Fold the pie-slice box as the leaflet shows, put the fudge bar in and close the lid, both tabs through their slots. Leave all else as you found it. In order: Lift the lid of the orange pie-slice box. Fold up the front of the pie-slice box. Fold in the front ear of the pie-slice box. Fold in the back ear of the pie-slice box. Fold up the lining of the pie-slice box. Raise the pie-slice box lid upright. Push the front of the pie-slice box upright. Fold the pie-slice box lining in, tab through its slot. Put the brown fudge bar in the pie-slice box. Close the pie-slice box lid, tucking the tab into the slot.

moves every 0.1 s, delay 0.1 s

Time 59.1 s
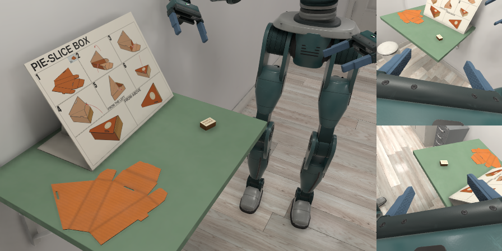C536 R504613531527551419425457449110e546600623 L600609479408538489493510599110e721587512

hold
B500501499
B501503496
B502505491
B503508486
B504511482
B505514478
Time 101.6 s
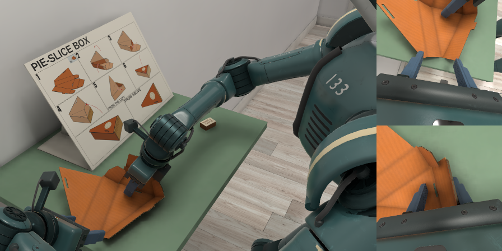C536 R467656407460589523547498588051e532609456 L450651367532572562588501453068e497621296

L498511498
hold
hold
hold
hold
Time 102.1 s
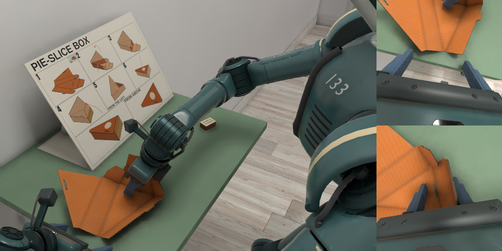C536 R467656407460589523547499588051e532609456 L450655366533570563588501453103e498623297

hold
L497502500
hold
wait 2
R499510499505498495500
R498509498509496492496
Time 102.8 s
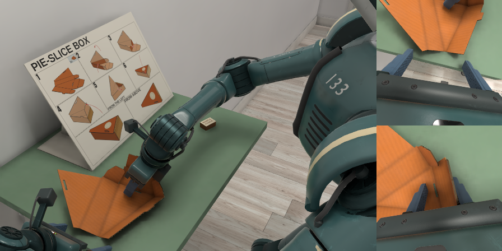C536 R467656407460589523547499588051e532609456 L449655366533571563588501453103e498623297

R498509498510496490500
R499509498509498490495e487490481
R499510498508499491500e486485482
R499510498507499491500e489486484
Re494494489 L499501501
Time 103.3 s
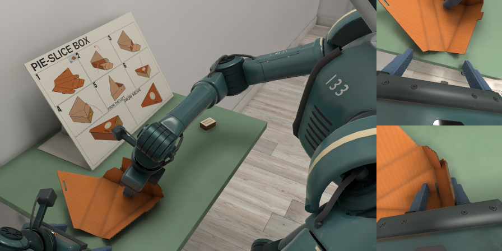C536 R467654406469587537544478587044e525603448 L449655366533571563588501453103e498623297

hold
hold
hold
L505503505503497498500
L512504511506494496491
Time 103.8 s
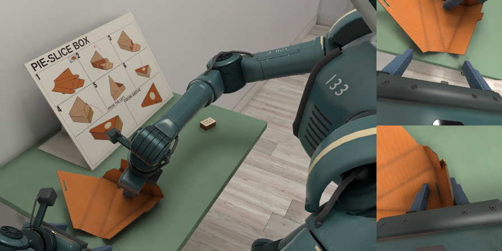C536 R466654406472587540543473586043e523600445 L449655366533571563588501453103e498623297

R500511500500500498500 L514503517508495496500
L511502521508498496478
L508502518508500496500
L506501513507500497479
L504501508
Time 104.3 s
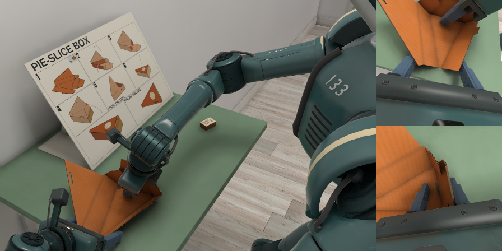C536 R466654406473587541543473586043e523600445 L456656374533559574591501459080e503629298

L502501505501500499479
L501501502
L501501501500500500490
L500501501500500500490
L499501501500500500490
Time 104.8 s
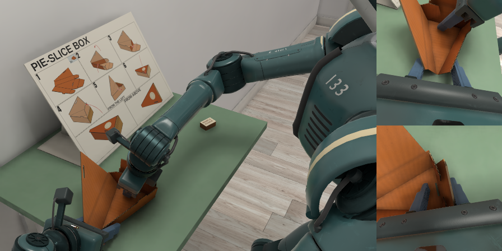C536 R466654406473587541543473586043e523600445 L458656377534556576591501459047e504630298

hold
L499502500500500500490
L499502500500500500490
L499502500500500500490
hold
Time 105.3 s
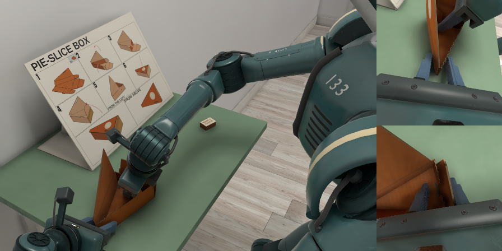C536 R466654406473587541543473586043e523600445 L458655377534556576591501459029e504630299

hold
L498502500499499500490
L498502500499499500490
L498503500500500499490
L498504500
L498505500499499500500
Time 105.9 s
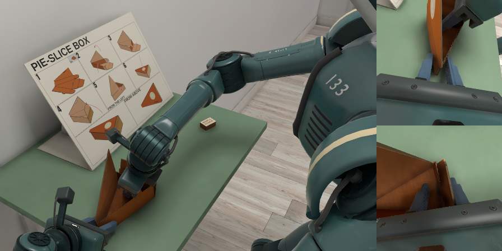C536 R466654406473587540543473586043e523600445 L458656377534556576591501458026e504630299

L498505500499499500500
hold
hold
R501500501494499501503
R501487501487498504500
R501476502485498507500
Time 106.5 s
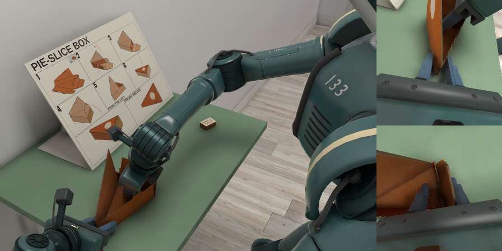C536 R467653406471589535542479588046e524600447 L458656377534555576591501459026e505630299

R501471504485500508490
R504471510484500506500
R508473518483500504486
R511479526484500503500
R513487530486499502497
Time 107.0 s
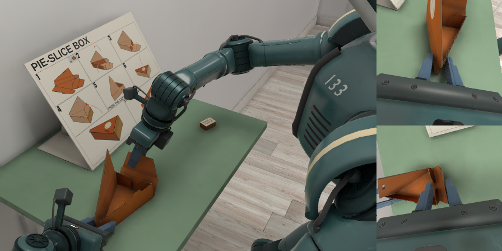C536 R469638412460591507542512590026e533599466 L458656377534555576591501459026e505630299

R515498533487499501500
R515508533488500502500
R512518526491500502500
R507525515495500501500
R500525501501500500500
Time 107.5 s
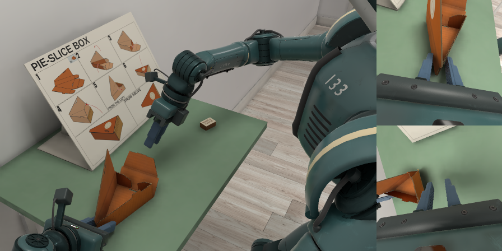C536 R477641428456589487540532586024e553602485 L458656377534555576591501459026e504630299

R494520490505500498500
R490510479508500496500
R487501474510500495500
R487496474511500495500
R489493477511500495500
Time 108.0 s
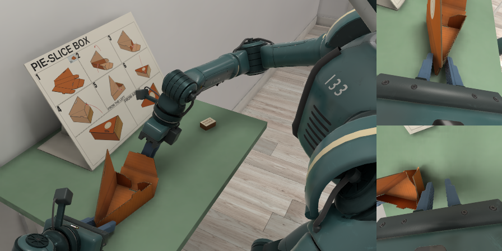C536 R473647419462592498541519589024e545605477 L458656377534555576591501459026e504630299

R490493481510500496500
R492496484510500496500
R494499489509500495500
R496503493507500494500
R497508496505500495500
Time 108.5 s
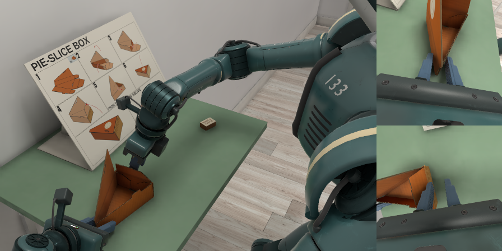C536 R469644410470594516542498591024e531600462 L458656377534555576591501459026e504630299

R498512497501500497500
R499513498494500500500
R499511498487500502500
R499508498483500504500
R498505496483500505500
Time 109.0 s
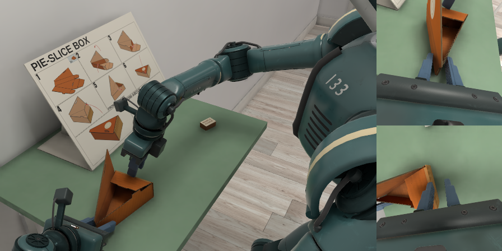C536 R468646409471595510542503591023e531601462 L458656377534555576591501459026e504630299

R497504494488499503500
R496504491494499500500
R495504489501500497500
R496506489507500496500
R497506489509499496500
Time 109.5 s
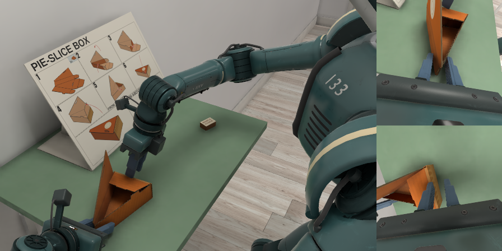C536 R467646408470595498543515589022e534604465 L457656376533556576591501459026e504630298

R498507490508499496479
R498508491504499497500
hold
hold
R501509500500499499500
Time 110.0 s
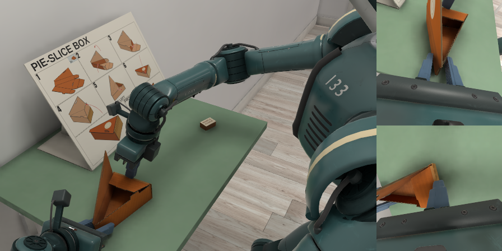C536 R466646405474596508542504590000e528601458 L457656376533556576591501460026e504630298

R501510500505499496500
R501511501510500494500
R501513501513500493500
R501515501514500492500
R501517501514500492500
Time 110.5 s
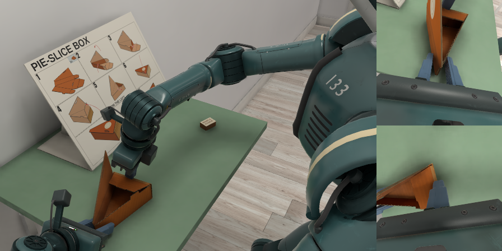C536 R466645405481595523542487590000e525598452 L457656376533556576591501460026e504630298

R501518501514500492500
R501519501512500492500
R501519501510500493500
R501516501
R501513501500499498500
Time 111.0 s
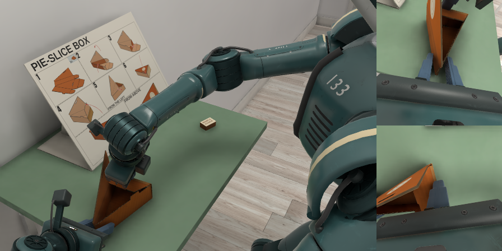C536 R466645405492588546540460583000e520594437 L457656376533556576592501460026e504630298

hold
hold
R501513501
R500509501496500500500 L501505504
R498502500493499501500 L499506502
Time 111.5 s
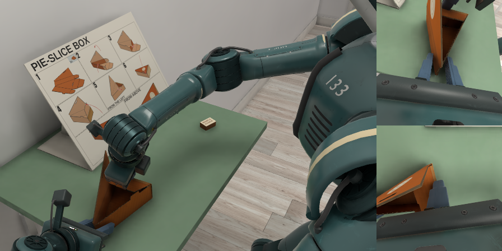C536 R466645405491588546539461583000e520594436 L457656376533556576592501460026e504630298

R496499499490499503512 L499506501
R496499499488499505500 L499506500
R497501496486499506523
R498504494484499507500
R498505492483499507500
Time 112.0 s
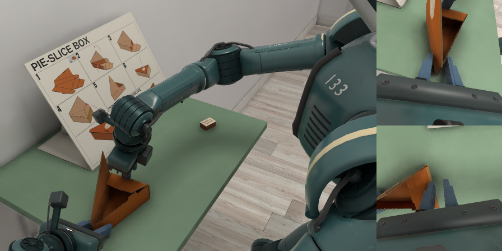C536 R465644407485594530541479589022e522595446 L456656375533555576592501460026e504630298

R498507492484500507500
R499510493487500506500
R499511494490499504500
R499511494493499502500
hold
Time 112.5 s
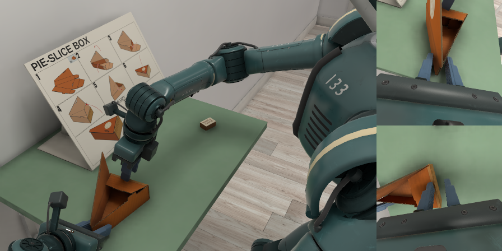C536 R465645406475596510541502591023e527600456 L456656375533556576592501460026e504630298

hold
R498504496
R497499497499498499500
R497498496
R497499495
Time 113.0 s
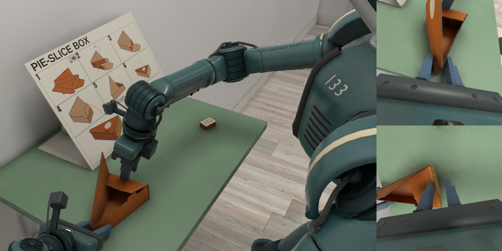C536 R464644405475597508540503592025e528600457 L456656375533555576592501460026e504630298

R498501496
R498502496
R498504497
R498506498
R499508499
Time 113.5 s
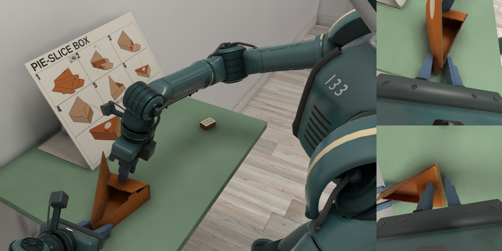C536 R464644404475597508540503592024e527599455 L456656375533555576591501460026e504630298

R499510499
R499512499499500500500
R499513500
hold
hold
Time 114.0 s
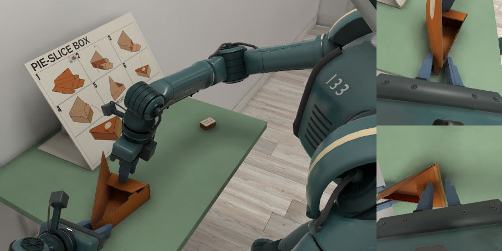C536 R464645404474596507540504592024e527600456 L456656375533555576592501460026e504630298

hold
R499507500 L500504502
R499502500 L499502501
R499501500
R499501500 L499502500499500500510
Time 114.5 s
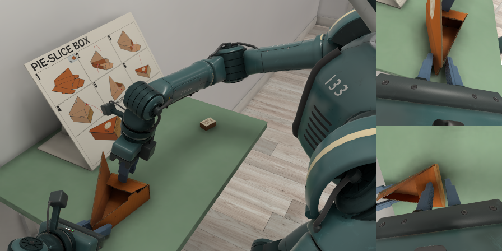C536 R464644404475597507540504592025e527600456 L456656375534555576591501459026e504630298

R499501499 L500502501499500500505
hold
hold
L500500500
hold
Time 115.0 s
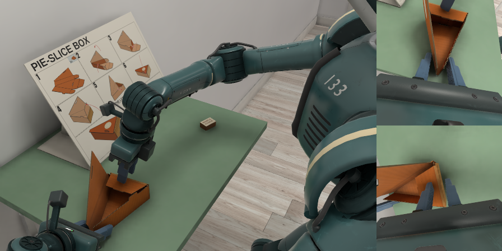C536 R463644403475597507540504592025e527599456 L456656375534556576591501459032e504630298

R499502500
R499504500
R500505500
R500506500
R501506500
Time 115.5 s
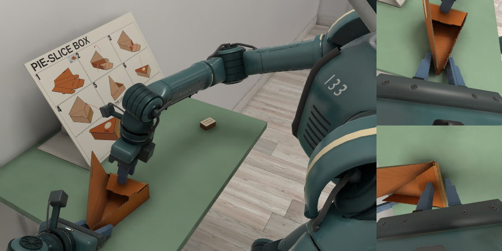C536 R463645404475597507540504592026e527600455 L456656375534556576591500459032e503629298

R501506500
R501505500
R500504501
R500503501
L500500500500500500490
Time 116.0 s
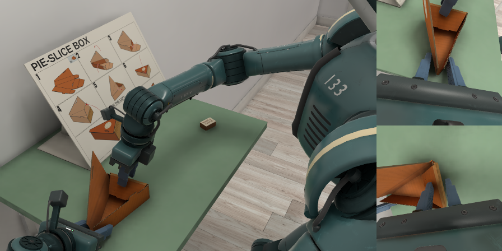C536 R463647403475596507540504592026e527601455 L456656375534556576591501459032e503629298

L500500500500500500490
L500500500500500500490
L500500500500500500490
L500501500500500500490
L500503500500500500490
L500504500
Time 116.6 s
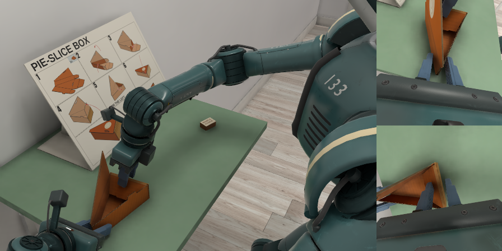C536 R463648404475597507540504592026e527601455 L456656375534556576591501459027e504629298

hold
hold
R499500501500499500500
R498500502500499500474
hold
hold
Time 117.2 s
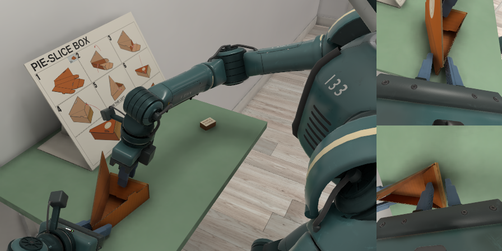C536 R463647404475596506539504592021e527601456 L456656375534556576591501459027e504630299

hold
R499501501 L500504499499500500500
hold
R499501501502500499500
R499502501506500497500
R499504501511499496500
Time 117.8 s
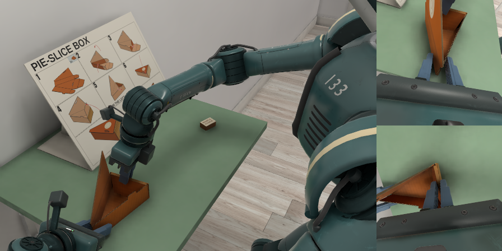C536 R463647404475597507539504592007e527601455 L456656376534555576591501459027e504630299

R500506501514499494500
R500508501516499493500
R500510501517499493500
R499511501516499494500
R499511501514499494500
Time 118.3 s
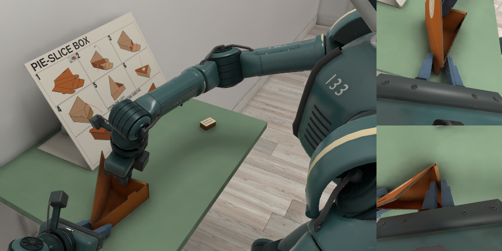C536 R463647404485594529539478590010e521596443 L456656376533556576591501459026e504630299

R499511501512499495500
R499508501507499497500
R499505501
hold
hold
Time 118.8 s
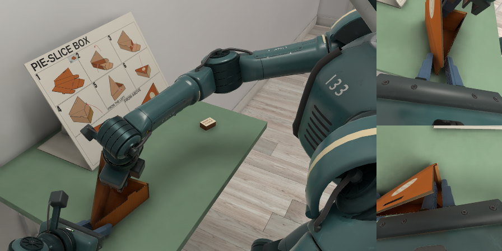C536 R463647404491589544537462585011e519594434 L456656376533555576591501459026e504630299

R499504500494499502500
R499504500487499505500
R500504500484500507500
R500504500483500507500
R500504500483499507500
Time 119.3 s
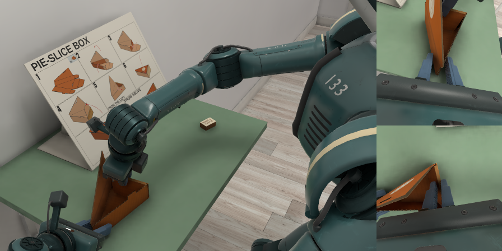C536 R463647404484594529539479590009e521596444 L456656376533555576591501459026e504630299

R500504500484499506500
R500504500487500505500
R500504499491500503500
R500505499495500502500
hold
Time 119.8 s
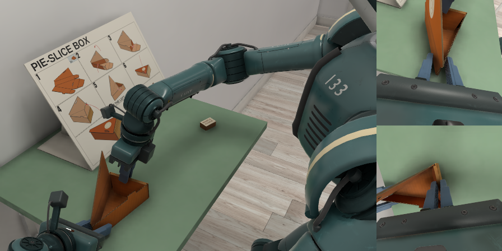C536 R463647404473596504539507592007e528601457 L456656376533555576591501459026e504630299

hold
R499505497503500498517
R498506496505500497500
R498510494505499497500
R498511496504499498500
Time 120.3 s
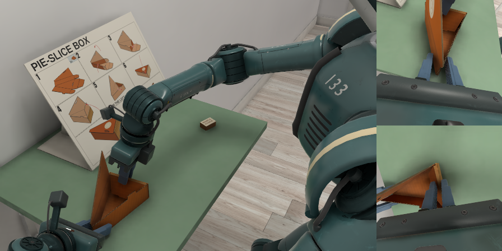C536 R462648403475596506540505592015e527600455 L456656376534555576591501459026e504630299

R499512498504500499500
R500512500504500499500
R500507501
R501503503499500500476
R501500504497500501500
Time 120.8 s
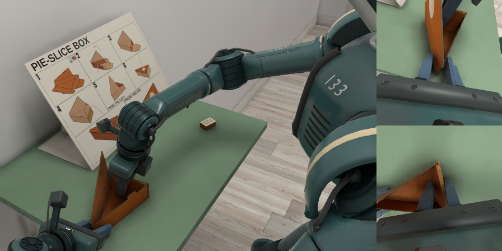C536 R462653402477596513539497592024e526601451 L456656376534555576591501459026e504630299

R501498504496500502500
L500504499
hold
hold
R500499499
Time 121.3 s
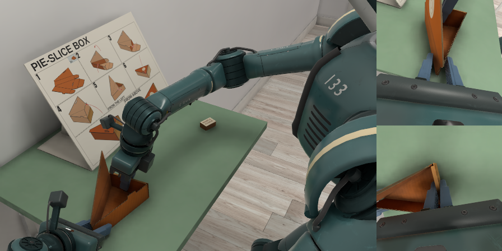C536 R463653404475597509539502592006e527602454 L456656376534555576591501459026e504630299

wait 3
R499499499499500500500
R499500499500500500507
R500501500
R500503500502500499500
R500505500503500498500
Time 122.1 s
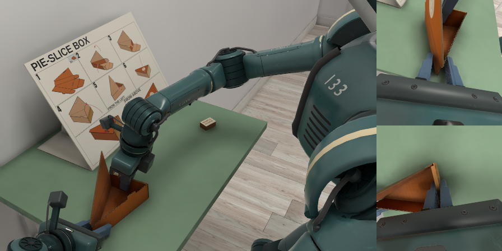C536 R463653404476597509539501592006e527602454 L455656375534555576591501459026e504630299

R500507500504500498500
R500510500
R500511500503500498500
R500512500503500498500
R500512500
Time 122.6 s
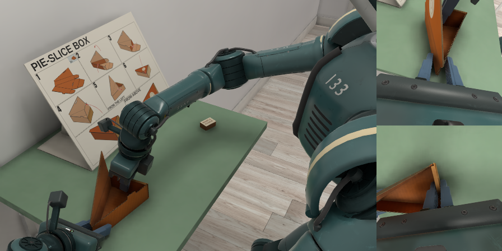C536 R463653404477596514539496592008e526601452 L456656375534556576591501459026e504629299

hold
hold
hold
R500505500501500499519
R501497500500500499521
R503477500501500501500
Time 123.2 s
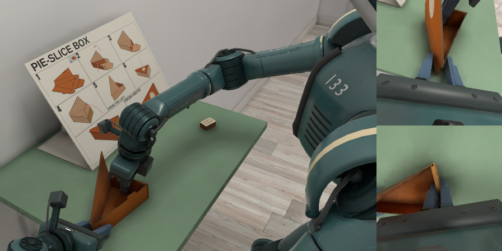C536 R463654404477596515539495592007e526601451 L456656375533556576591501459026e504630299

R506458504502499504531
R510461518501493505500
R514473532500487504500
R520488539499484503500
R526500540498483503500
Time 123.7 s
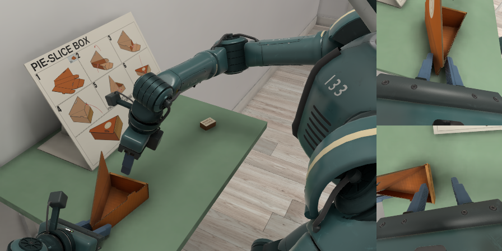C536 R467638411470594513529496596050e529595463 L456656375534555576591501459026e504630299

R530507539498482503500
R532508538498482503500
R532508537498482503500
R532508537499482503500
R532508537499482503500
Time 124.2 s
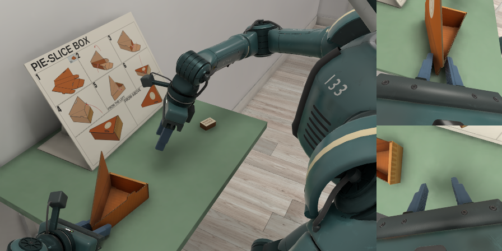C536 R483640432462592498496500600050e554596489 L455656375534555576591501459026e504630299

R532508537498482503500
R532507538498482503500
R533507537498482504500
R533507537498482504500
R533508537498482503500
